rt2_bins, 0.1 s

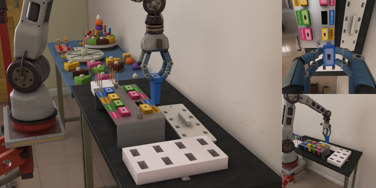R 696 -181 245, 0 -1 -100, 100 1 0, 28, tips 18 -22 146, 18 23 146, -18 23 146, -18 -22 146. Camera 222 -1509 698, 28 89 -35, 95 -31 -1

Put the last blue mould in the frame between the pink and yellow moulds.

0 125 147 127 129 128 128 228 128 128 128 128 128 128 128 128 128 128 128 128
